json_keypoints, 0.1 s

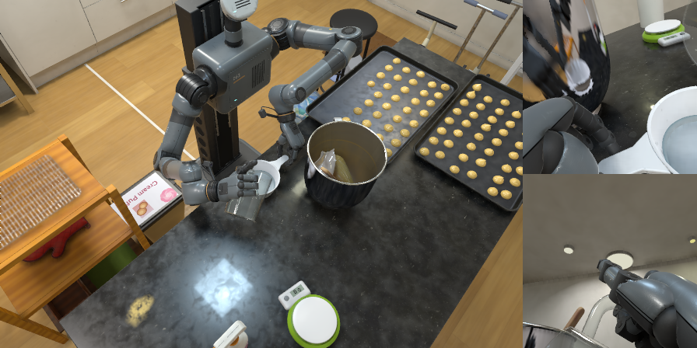R 533 -342 212, 61 77 -18, 45 -15 88, 0, tips 68 95 79, 25 42 60, 6 42 54, -14 42 48. L 452 -148 61, 0 -34 -94, -100 1 0, 14, tips 17 -26 124, 25 -67 125, 6 -45 64, -14 -43 56. Camera 902 -769 1111, -37 41 -83, 72 69 2
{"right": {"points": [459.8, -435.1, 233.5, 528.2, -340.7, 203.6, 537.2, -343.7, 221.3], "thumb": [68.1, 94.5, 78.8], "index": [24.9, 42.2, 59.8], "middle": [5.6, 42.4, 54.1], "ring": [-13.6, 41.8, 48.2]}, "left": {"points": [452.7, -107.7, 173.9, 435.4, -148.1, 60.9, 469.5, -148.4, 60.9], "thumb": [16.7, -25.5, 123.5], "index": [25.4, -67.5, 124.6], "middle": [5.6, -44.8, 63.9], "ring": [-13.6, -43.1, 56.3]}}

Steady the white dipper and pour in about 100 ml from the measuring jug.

{"right": {"points": [459.5, -434.9, 234.8, 527.8, -340.5, 204.3, 536.8, -343.5, 221.9], "thumb": [67.0, 94.8, 79.4], "index": [24.8, 43.0, 57.5], "middle": [5.6, 45.7, 53.5], "ring": [-13.7, 44.1, 46.1]}, "left": {"points": [452.3, -107.6, 174.0, 442.2, -148.1, 61.1, 462.2, -148.3, 61.1], "thumb": [18.2, -33.4, 122.1], "index": [24.4, -60.3, 122.7], "middle": [5.6, -45.0, 64.5], "ring": [-13.5, -43.2, 56.2]}}
